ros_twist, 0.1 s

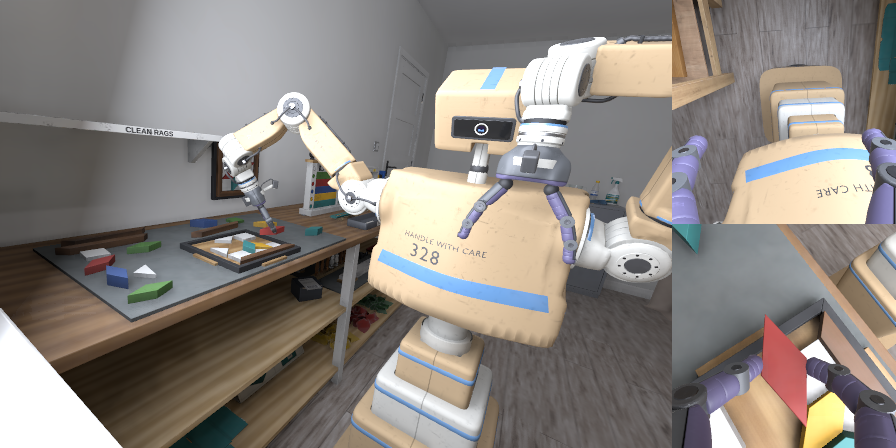R 39 -600 863, -42 28 -86, 57 82 -1, 34, tips 0 -25 146, 0 25 146. L 228 96 1032, 0 0 -100, -1 -100 0, 126, tips 0 75 146, 0 -74 147. Base. Camera 779 104 1145, -83 -51 -24, -54 83 11

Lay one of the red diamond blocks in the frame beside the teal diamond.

right_twist: {linear: {x: 0.242, y: -0.030, z: -0.006}, angular: {x: 0.03, y: -0.01, z: 1.10}}
right_gripper: {position: 0.019}
right_thumb: {thumb_x: 0.000, thumb_y: 0.000, thumb_z: 0.000}
right_index: {index_x: 0.000, index_y: 0.000, index_z: 0.000}
left_twist: {linear: {x: 0.000, y: 0.000, z: 0.000}, angular: {x: 0.00, y: 0.00, z: 0.00}}
left_gripper: {position: 0.126}
left_thumb: {thumb_x: 0.000, thumb_y: 0.000, thumb_z: 0.000}
left_index: {index_x: 0.000, index_y: 0.000, index_z: 0.000}
cmd_vel: {linear: {x: 0.000, y: 0.000}, angular: {z: 0.00}}
